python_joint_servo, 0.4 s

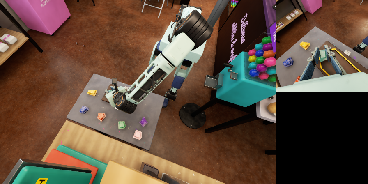R joints -10 60 -30 81 -19 62 -58, 506 -259 61, -35 -62 -70, -87 50 0, 24. Torso joints 398. Base. Camera 757 26 745, -41 -17 -90, -42 91 2
arm.servo_j([-0.181, 1.045, -0.522, 1.415, -0.334, 1.078, -1.013])
arm.gripper.move(0.024)
torso.move(0.398)
base.move(0.000, 0.000, 0.000)

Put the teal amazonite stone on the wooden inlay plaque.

arm.servo_j([-0.190, 1.065, -0.519, 1.428, -0.346, 1.047, -1.003])
arm.gripper.move(0.018)
